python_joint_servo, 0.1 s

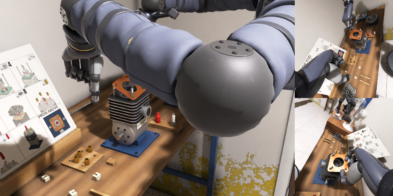R joints 73 47 -77 118 77 -56 11, 458 -55 1038, -3 9 -100, 48 87 6, 18, tips 17 24 106, 17 70 108, 7 43 74, -10 41 65, -21 39 60. L joints 83 74 -77 117 102 -61 -18, 459 243 1095, 0 0 -100, -52 86 0, 25, tips 15 -19 125, 15 -74 126, 6 -43 74, -10 -40 66, -22 -39 60. Torso joints 755. Base. Camera 176 841 1380, 24 -88 -42, -97 -25 -1
right.servo_j([1.275, 0.818, -1.338, 2.068, 1.344, -0.970, 0.188])
right.gripper.move(0.018)
right.move_thumb(0.017, 0.024, 0.106)
right.move_index(0.017, 0.070, 0.108)
right.move_middle(0.007, 0.043, 0.074)
right.move_ring(-0.010, 0.041, 0.065)
right.move_little(-0.021, 0.039, 0.060)
left.servo_j([1.453, 1.292, -1.340, 2.045, 1.788, -1.067, -0.316])
left.gripper.move(0.025)
left.move_thumb(0.015, -0.019, 0.125)
left.move_index(0.015, -0.074, 0.126)
left.move_middle(0.006, -0.043, 0.074)
left.move_ring(-0.010, -0.040, 0.066)
left.move_little(-0.022, -0.039, 0.060)
torso.move(0.755)
base.move(0.000, 0.000, 0.000)

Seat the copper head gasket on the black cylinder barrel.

right.servo_j([1.259, 0.799, -1.346, 2.220, 0.979, -1.068, 0.667])
right.gripper.move(0.017)
right.move_ring(-0.010, 0.041, 0.066)
left.servo_j([1.453, 1.292, -1.340, 2.044, 1.789, -1.067, -0.318])
left.move_thumb(0.015, -0.018, 0.125)
left.move_little(-0.021, -0.039, 0.060)
